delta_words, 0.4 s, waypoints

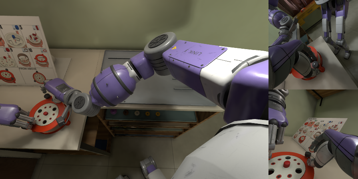R -346 459 243, -66 74 12, -52 -57 64, 31, tips 15 24 124, 24 70 126, 7 70 125, -10 40 66. L -412 469 122, 2 100 0, -100 2 -1, 28, tips 16 -25 124, 23 -68 125, 6 -69 125, -10 -41 64. Base. Head -29 60. Camera 534, 0 86 51, 100 0 0

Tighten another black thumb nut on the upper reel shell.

R down 5 tipaway 0 open 7t497493501i501499500r500500500 L near 3 ccw 38 close 1t500500500i500500500m500500500r500500501 B500500500 E500500
